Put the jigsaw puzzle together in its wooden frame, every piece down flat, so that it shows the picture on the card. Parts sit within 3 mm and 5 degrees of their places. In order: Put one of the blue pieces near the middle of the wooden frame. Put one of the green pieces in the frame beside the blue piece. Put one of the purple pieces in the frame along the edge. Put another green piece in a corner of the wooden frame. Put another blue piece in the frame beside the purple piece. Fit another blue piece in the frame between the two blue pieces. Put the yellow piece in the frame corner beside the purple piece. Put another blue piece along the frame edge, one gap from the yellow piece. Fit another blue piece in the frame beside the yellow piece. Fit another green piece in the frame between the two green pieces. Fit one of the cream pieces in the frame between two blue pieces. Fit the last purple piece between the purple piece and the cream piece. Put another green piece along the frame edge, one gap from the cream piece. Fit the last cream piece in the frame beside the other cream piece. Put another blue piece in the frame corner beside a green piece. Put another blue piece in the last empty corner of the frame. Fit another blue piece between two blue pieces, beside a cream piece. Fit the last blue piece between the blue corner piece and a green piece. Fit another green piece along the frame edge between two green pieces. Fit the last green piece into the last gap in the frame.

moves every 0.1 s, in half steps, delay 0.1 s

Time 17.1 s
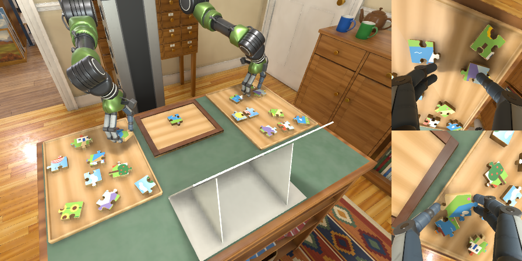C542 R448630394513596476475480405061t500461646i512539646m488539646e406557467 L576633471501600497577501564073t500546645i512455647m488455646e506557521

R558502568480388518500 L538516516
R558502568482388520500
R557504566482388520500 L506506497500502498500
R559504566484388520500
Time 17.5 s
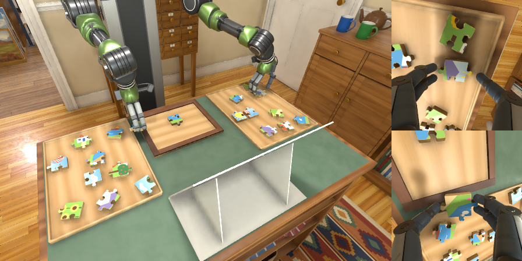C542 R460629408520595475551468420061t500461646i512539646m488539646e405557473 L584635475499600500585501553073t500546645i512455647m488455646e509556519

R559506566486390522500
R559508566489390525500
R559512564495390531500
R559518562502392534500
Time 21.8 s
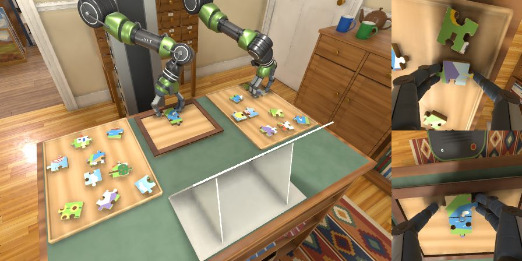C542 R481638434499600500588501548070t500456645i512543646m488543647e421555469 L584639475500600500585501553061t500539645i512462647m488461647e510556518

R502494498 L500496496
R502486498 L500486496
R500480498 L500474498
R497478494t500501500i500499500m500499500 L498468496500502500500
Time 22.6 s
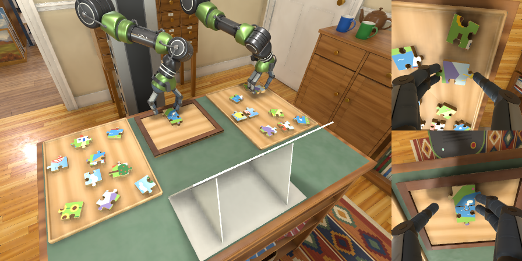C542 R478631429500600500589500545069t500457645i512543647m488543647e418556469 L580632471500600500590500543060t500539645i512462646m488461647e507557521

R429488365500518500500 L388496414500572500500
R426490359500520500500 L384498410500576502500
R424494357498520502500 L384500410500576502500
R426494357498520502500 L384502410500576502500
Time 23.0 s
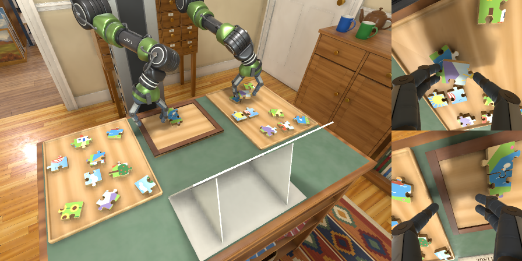C542 R464628402501600500594499533069t500457645i512543647m488543647e418555461 L557630455500600501600500494060t500539645i512462646m488461647e500557527

R426496359498520500500 L384506410498576502500
R428498357498520500500 L384508410498578502500
R428502357498520500500 L382510410498576502500
R428504359498520502500 L384510412498576502500
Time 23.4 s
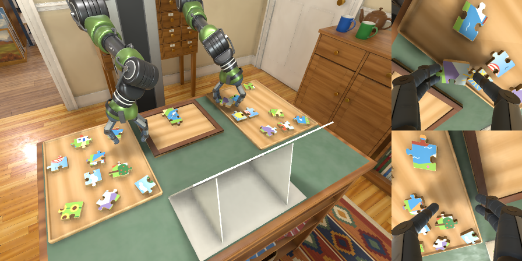C542 R452627380501600500597499523069t500457645i512543647m488543647e420553452 L539631441500600501589500454060t500539645i512462646m488461647e500557527

R434506370498518502500 L392512415498570502500
R443508385498516500500 L403514424498564502500
R459510416498512500500 L423516440500550502500
R476510444 L445516458500536502500
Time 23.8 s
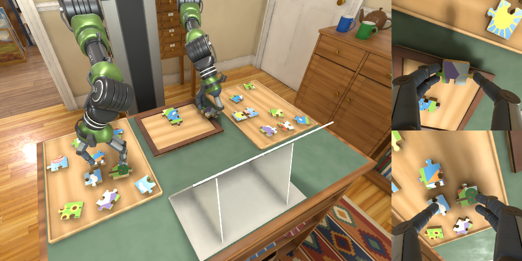C542 R439628357501600500599499511069t500457645i512543647m488543647e424543430 L518633426501600501560500420060t500539645i512462646m488461647e500557521

R489508471 L471512475498520502500
hold
R502506496 L500504496
L502504500500500502500
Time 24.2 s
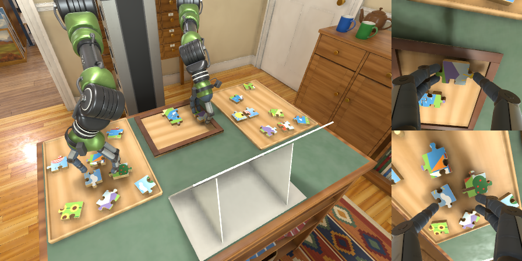C542 R438628354501600499599500510069t500457645i512543647m488543647e424541427 L514634423500600500552500415060t500539645i512462646m488461647e500557519

hold
hold
hold
hold
hold
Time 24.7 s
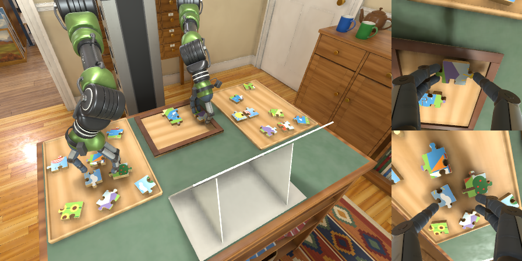C542 R438629354500600499599500510069t500457645i512543647m488543647e424541427 L514634423500600500552501415060t500539645i512462646m488461647e500557519

R504506496
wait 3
R504504496
hold
Re490524521 Le498510516
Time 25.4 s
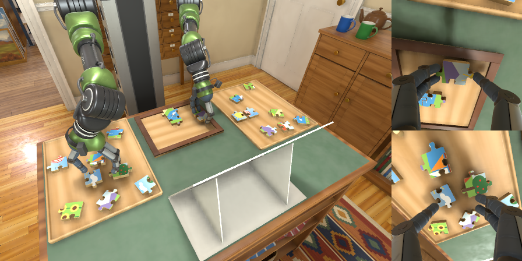C542 R438629354500600499599500510069t500457645i512543647m488543647e424541427 L514634423499600500552501415060t500539645i512462646m488461647e500557519

R504504498e488534523 Le498518518
Re487542528 Le498526520
Re487546528 L504502498e498530520
Re487552528 Le498534520
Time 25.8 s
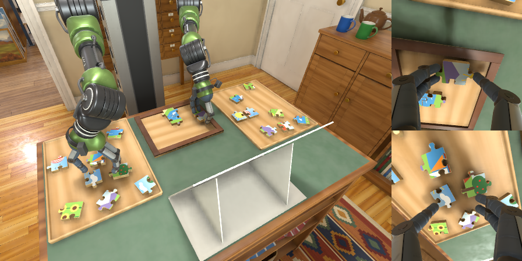C542 R438628354500600499599500510069t500457645i512543647m488543647e424544428 L514634423499600500552501415060t500539645i512462646m488461647e500559520

R502502496e487556526 Le498540520
Re487560526 L502502498e498544520
Re489562525 Le498548520
Re488564523 Le498550518
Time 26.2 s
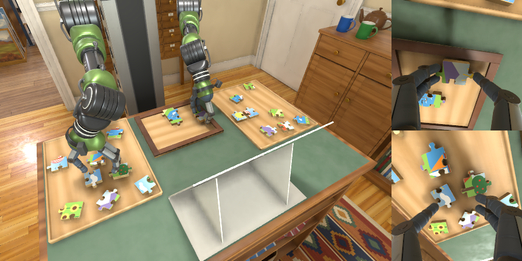C542 R438628354500600499599500510069t500457645i512543647m488543647e422554431 L514633423500600500552500415060t500539645i512462646m488461647e500568521

Re490564521 Le498550516
Re490562519 Le498550516
Re492560517 Le500550514
Re494558515 Le499550512
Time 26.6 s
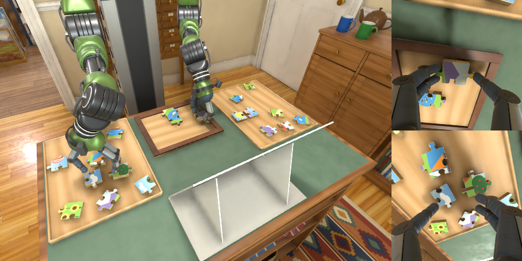C542 R438628354501600499599500510069t500457645i512543647m488543647e422562432 L514633423500600500552500415060t500539645i512462646m488461647e500574522

Re493558513 Le499550510
R502504498e493558513 Le499550510
Re495556511 Le499550508
R502506498e495554509 Le499550506
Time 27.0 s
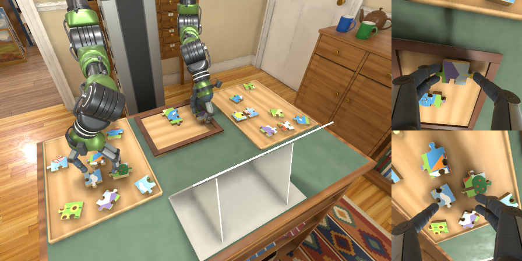C542 R438628354500600499599500510069t500457645i512543647m488543647e421571433 L514634423499600500552500415060t500539645i512462646m488461647e500583522

Re497550508 Le499546506
Re497544506 L502504498e499540506
Re497534506 Le499530506
Re497526506 Le499522506
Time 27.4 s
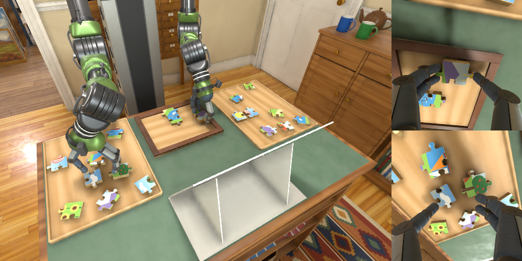C542 R438629354500600499599500510069t500457645i512543647m488543647e421579433 L514633423500600500552500415060t500539645i512462646m488461647e500591521

hold
R502506498
hold
hold
R489506473
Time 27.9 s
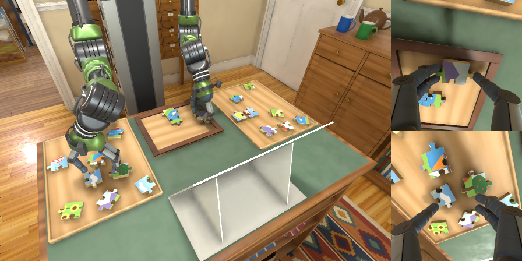C542 R438629354500600499599500510069t500457645i512543647m488543647e422582432 L514633423500600500552501415060t500539645i512462646m488461647e500594520

R474508446
R454514412502498500500
R444524391502496500500
R444526391502494500500
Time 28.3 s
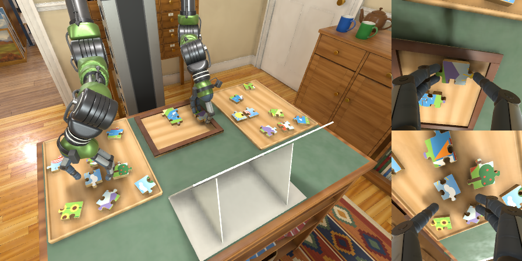C542 R434629346500600500599500511069t500457645i512543647m488543647e421578426 L514633423500600500552500415060t500539645i512462646m488461647e500594520

R452526407
R467524435498496500500
R482522460 L502504500
R494518479
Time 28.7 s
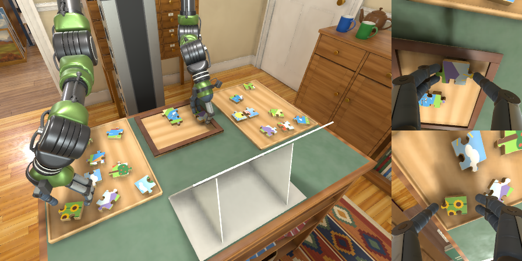C542 R424633329501600501599499513069t500457645i512543647m488543647e420567412 L514634423500600500552501415060t500539645i512462646m488461647e500594520

hold
R501506494
hold
hold
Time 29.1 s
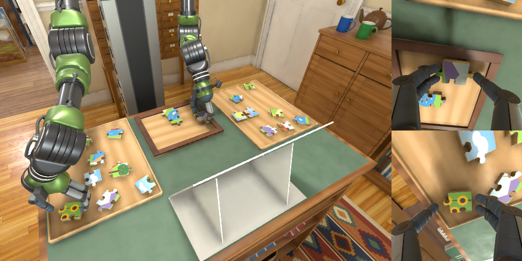C542 R423635327501600500599499514069t500457645i512543647m488543647e420565410 L514634423500600500552501415060t500539645i512462646m488461647e500594520

R504510498 L502508500498502502500
R506514497 L502514502498502504500
R506520495 L504520502
R506520495t500503500i500496500m500496500 L504522500
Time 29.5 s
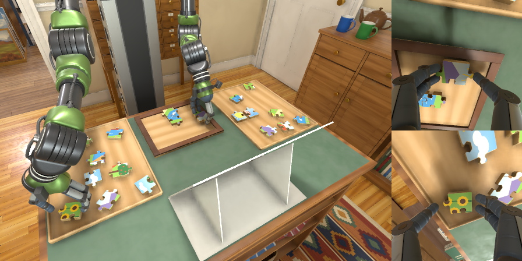C542 R423636327501600500599499514069t500457645i512543647m488543647e420565410 L514635423498600500551501414060t500539645i512462646m488461647e500594521

R504520496i500497500m500497500 L502520500
R504516496t500503500i500497500m500497500 L502516500t500496500i500503500
Rt500505500i500495500m500495500 Lt500499500i500501500m500501500
Rt500505500i500495500m500495500 Lt500501500i500499500m500499500
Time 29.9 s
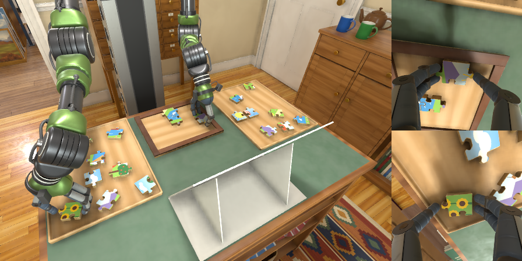C542 R424639327501600500599499514063t500460646i512540647m488540647e420564409 L514637423498600500552501414061t500539645i512462647m488461647e500594522

Rt500505500i500495500m500495500 Lt500502500i500498500m500498500
Rt500501500i500495500m500495500 Lt500503500i500496500m500496500
Rt500502500i500498500m500498500 L502504498t500504500i500496500m500496500
Rt500506499i500496499m500497499 Lt500503500
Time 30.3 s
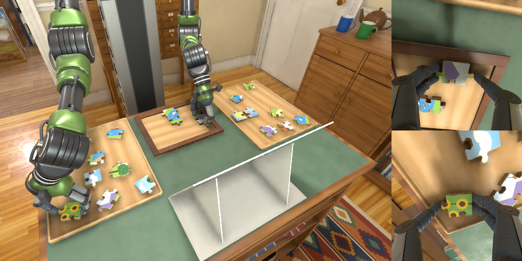C542 R424639327501600500599499514057t500462646i512536647m488536647e420564409 L514638423498600500552501414067t500542645i512458647m488457647e500594522

Rt500507499i500497500 Lm500499500
Rt500507499m500496500 Lt500501500
Ri500496500m500496500
Ri500495499
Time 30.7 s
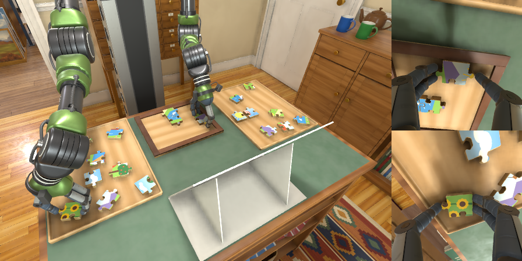C542 R424639327501600500599499514056t500464645i512536647m488536647e420564409 L514638423498600500552501414070t500544645i512457647m488456647e500594522

Rm500495499
hold
hold
R502496496 L502496500
R502486496 L502486500
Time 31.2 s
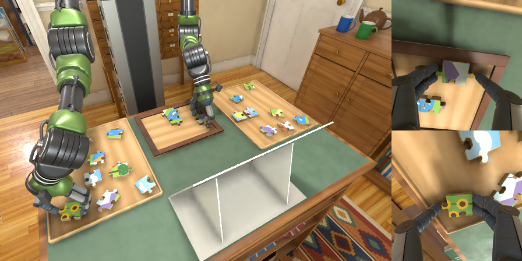C542 R424639327501600500599499514055t500464645i512536646m488536646e420564409 L514638423498600500552501414070t500544645i512457647m488456647e500594522

R502476496 L502480500
R504472498500498500500 L504478502500496502500t500499500
R507476505500494500500 L520482516500478502500t500496500i500503500m500503500
R512484519500486500500 L540486534500456500500t500499500i500501500m500502500
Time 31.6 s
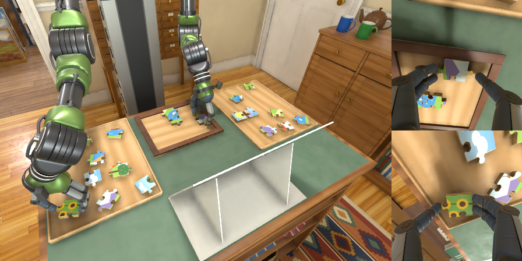C542 R424634327501600500599499515055t500464645i512536646m488536646e420566411 L515634424497600499553501415070t500544645i512457647m488456647e500594522

R520492540502474500500 L567494559502426500500
R529494561502464500500 L585498579502400500500
R537496581500452502500 L598502592502384500500
R540498592500444502500 L603506595504380500500
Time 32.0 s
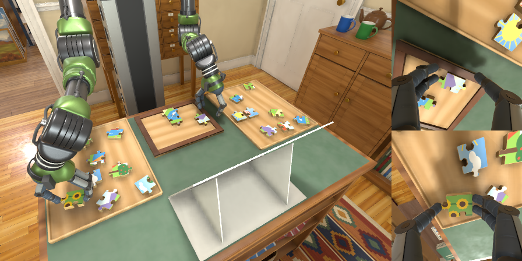C542 R426632334501600500596499528055t500464645i512536646m488536646e419574419 L524632433497600499581502441067t500543645i512458647m488458647e500594525

R546500606500436500500 L603508595504378500500
R549500615502430500500 L601512594504380498500
R552500627502424500500 L596514588504386498500
R555500633500422500500 L587514579504398500500
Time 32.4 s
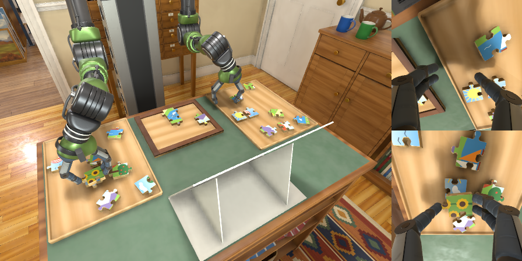C542 R434631352500600500579499561055t500464645i512536646m488536646e417586440 L542633450497600498599503512068t500543645i512458647m488458647e500594527

R557502635500420500500 L567516561504420500500
R557504635502420500500 L547520541504444500500
R557506635502418498500 L526516521504470500500
R557508635504418498500
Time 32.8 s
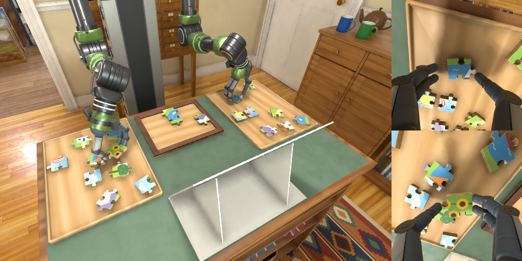C542 R445630380499600500534500594055t500464645i512536646m488536646e407594468 L556635463498600498578503563068t500543645i512458647m488458647e502594524

R555510635504418498500
R555512633502420498500 L500504498
R552514625502426498500
R548514611504432498500
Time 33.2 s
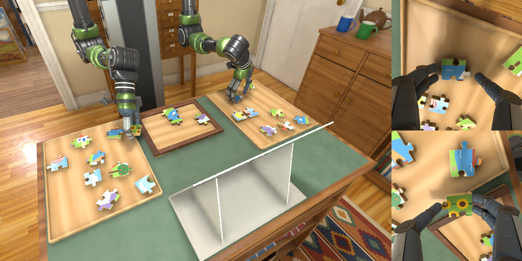C542 R454631402499600501490499600055t500464645i512536646m488536646e398594480 L556636463498600499576502565068t500543645i512458647m488458647e502594524

R538516586504446498500 L502504498
R529516561504462498500
R516514533502480498500
R509508513
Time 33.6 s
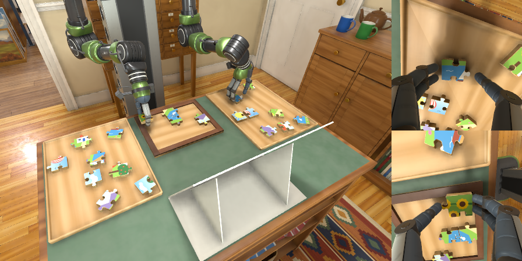C542 R461633420499600501454499589055t500464645i512536646m488536646e389593487 L556636463498600499576502565068t500543645i512458647m488458647e502594524

R502506502502498500500
hold
hold
hold
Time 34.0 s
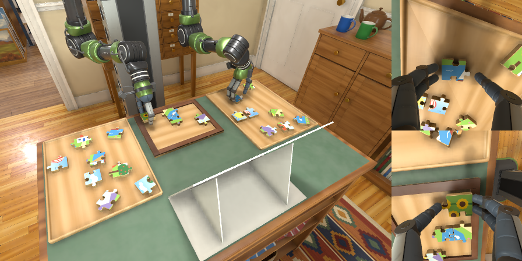C542 R461634421499600502453498588055t500464645i512536646m488536646e389593487 L557636463498600499576502565068t500543645i512458647m488458647e502594524

hold
R500502498
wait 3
R500508498498500500500 L500508496500498498500
R500512498 L500512496502498496500
R500516500 L500516496
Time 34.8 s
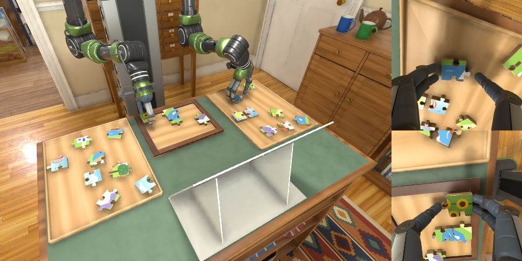C542 R461634421499600501453499588055t500464645i512536646m488536646e389593487 L556636463499600499576502565068t500543645i512458647m488458647e502594524

R500514498 L500516496t500497500i500503500m500504500
R502512498 L500516498m500502500
Rt500504500i500497500m500497500 L500512498t500497500i500503500m500503500
R502506498t500501500i500499500m500499500 Lt500495500i500505500m500505500
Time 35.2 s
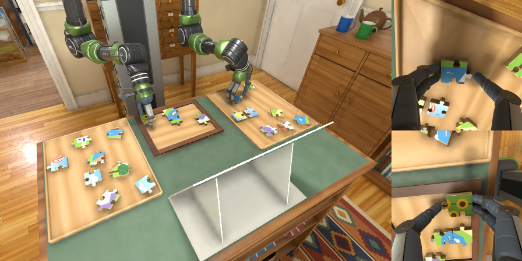C542 R461636421499600501453499588055t500464645i512536646m488536646e388593487 L556639463500600499576500566063t500541645i512460647m488460647e502594524

Rt500499500i500501500m500501500 L502506498t500495500i500505500
Rt500498500i500502500m500502500 Lt500495500i500505500m500505500
Rt500497500i500504500m500504500 Lt500499500i500501500m500501500
Rt500497500 Lt500497500i500502500m500503500
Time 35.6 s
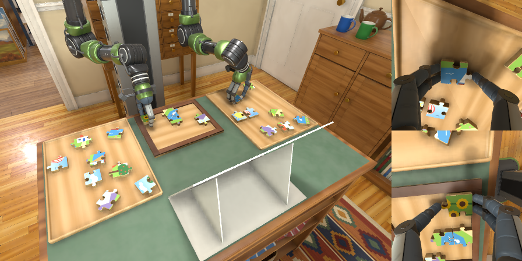C542 R461636421499600501453499588060t500461646i512538647m488538647e388593487 L556639463500600499576500566057t500537645i512463647m488463647e502594524

Lt500494499i500504499m500505499
Rt500498500
Li500505499
hold
Li500505500
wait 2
R500490498 L500494498
R497480494500502500500t500498500i500502500m500502500 L500484498
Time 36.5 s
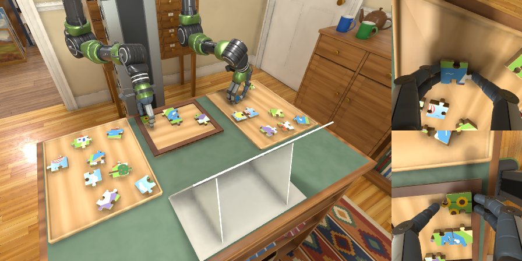C542 R461636421499600501453499588065t500459645i512540647m488540646e388593487 L556639463500600499576500566055t500536645i512464647m488464647e502594524

R485478477500520500500 L500474498
R469484455500544500500 L500470496498498500500
R449490423500576500500 L493472495489490493500
R431494399498600500500 L485480492478478484500
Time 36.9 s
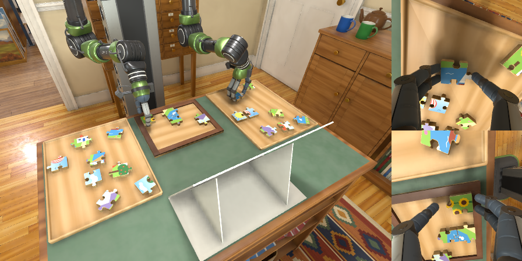C542 R459632418500600501463499593068t500457645i512542647m488542646e390593487 L556635463500600499575501566055t500536645i512464647m488464647e502594524

R421498384498616500500 L475482489461460476500
R416504378498622502500 L466480486447448474500
R414508377500624502500 L460478482438438481500
R416510378500622502500 L455480479435434493500
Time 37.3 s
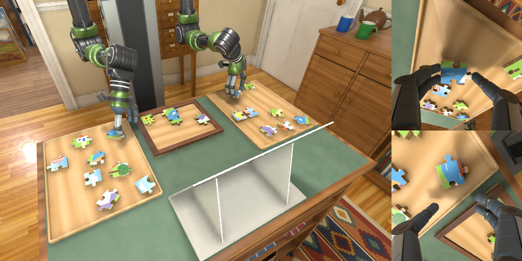C542 R446631399501600501528499596068t500457645i512542647m488542646e399594480 L552630461515597480560507579055t500536645i512464647m488464647e498594532

R421510386498614502500 L453486475435430509500
R429512397498602502500 L451490471436426523500
R445516419500580502500 L446492470438422539500
R462520444500556502500 L442496468441422553500
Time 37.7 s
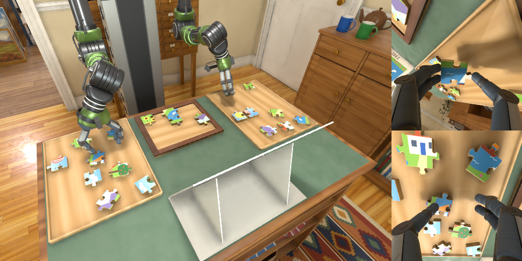C542 R430633377502600500587498549068t500457645i512542647m488542646e410592458 L543626456530582450516547587055t500536645i512464647m488464647e493593544

R480516468500532502500 L440500466451420566500
L442502462462420575500
L441506460474420579500
L443508460485420580500
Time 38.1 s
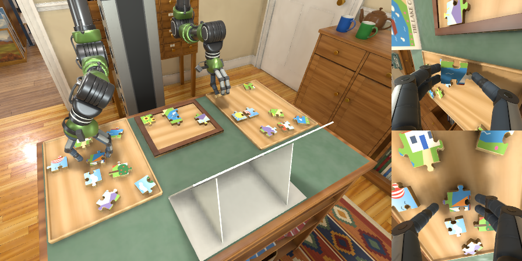C542 R426635371501600500595499531068t500457645i512542647m488542646e411591454 L532625449526577442454563562055t500536645i512464647m488464647e492593545

L446512462498422577500
L450514463512424573500
L452516463523426564500
L456520463532426557500
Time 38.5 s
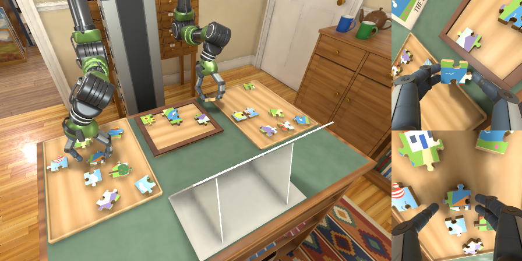C542 R426635371501600500595499531068t500457645i512542647m488542646e411591454 L522627443515587452409531527055t500536645i512464647m488464647e495594538

L456522465537424548500
L456522467541422540500
L456522469541424530500
L461522470538432520500
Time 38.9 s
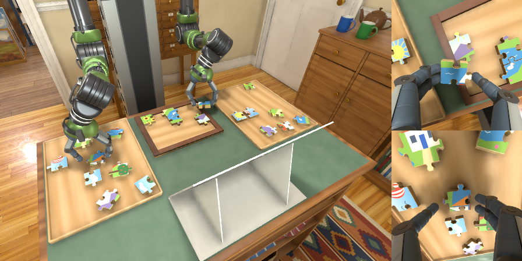C542 R426635371501600500595499531068t500457645i512542647m488542646e411591454 L514630439506597476401504490055t500536645i512464647m488464647e499594530

L469520475532444513500
L478516482523460508500
L489510489513476505500
hold
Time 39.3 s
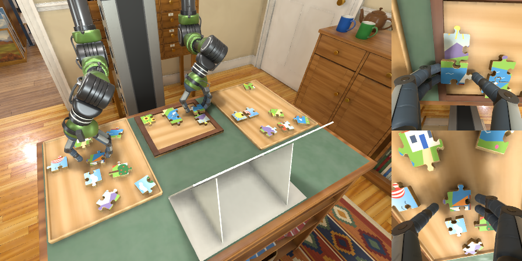C542 R426635371501600500595499531068t500457645i512542647m488542646e411591454 L507634435501600500411501454055t500536645i512464647m488464647e501594522

hold
L502504500
hold
hold
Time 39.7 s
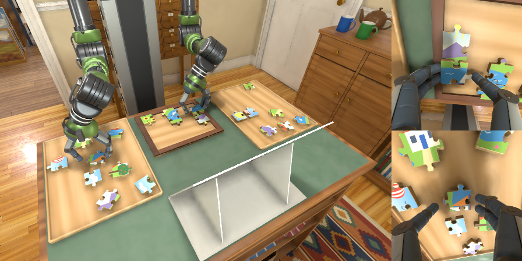C542 R426635371501600500595499531068t500457645i512542647m488542646e411591454 L507634434500600501413501451055t500536645i512464647m488464647e501594522

R500510500 L500506500498502498500
R500514502500500502500 L500508502496502498500
R502520502 L500510502
R502522500 L500510500
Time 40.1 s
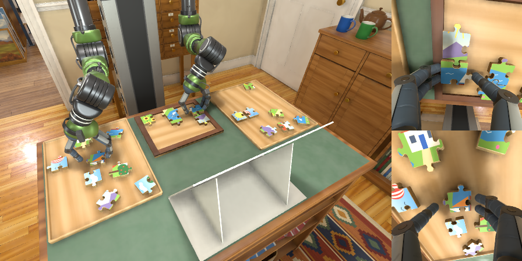C542 R426636372501600500595499531068t500457645i512542647m488542646e411592454 L507634435501600500412501452055t500536645i512464647m488464647e501594523

R502520498 L502512500
R502516498t500503500i500497500m500497500 L502514498
Rt500504500
R502506498t500503500 L502508498
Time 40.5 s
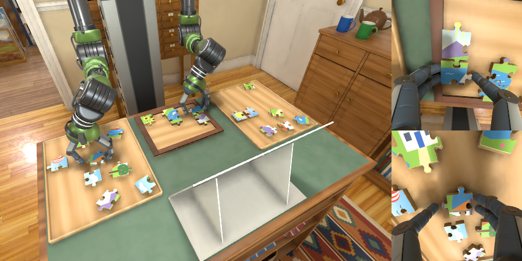C542 R426638372500600500595500531067t500457645i512542647m488542646e411592455 L507636435501600499412500452055t500536645i512464647m488464647e500594524

Rt500503500i500497500m500497500
Rt500503500i500497500m500497500 Lt500496500i500504500m500503500
Rt500505500i500495500m500495500 Lt500499500i500501500m500501500
Rt500505500i500495500m500495500 Lt500501500i500499500m500499500
Rt500501500i500495500m500495500 Lt500502500i500498500m500497500
Rt500503500i500498500m500498500 Lt500503500i500496500m500496500
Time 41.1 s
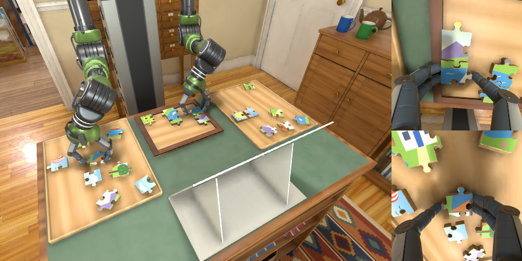C542 R426639372500600500595500531056t500463646i512536647m488536647e411592455 L507636435501600499412500452057t500538645i512463647m488463647e500594524

Rt500506499i500497500m500497500 Lt500503500m500496500
Rt500507499
Rt500507499i500496499m500496499 Lm500497500
hold
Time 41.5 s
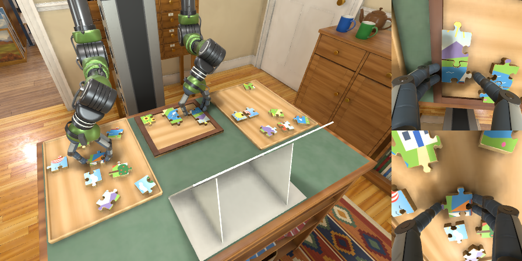C542 R426639372500600500595500531056t500463645i512536647m488536647e411592455 L507636435501600499412500452063t500541645i512460647m488460646e500594524

Ri500495499m500495499
hold
hold
R502496498 L502492500
R502486498 L506480499t500496500i500504500m500504500
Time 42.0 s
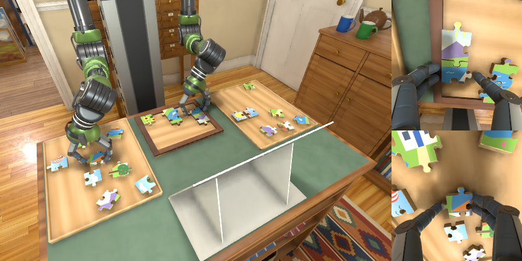C542 R426639372500600500595500531055t500464645i512536647m488536646e411592455 L507636435501600499412500452064t500541645i512460647m488459646e500594524

R502474498 L527474505500496500500t500495500i500505500m500505500
R504468502500498500500 L556478512500492500500i500505500m500505500
R522472514502486500500 L595482524500488500500t500499500i500501500m500501500
R546480533502470500500 L628482530498484500500t500495500i500503500m500503500
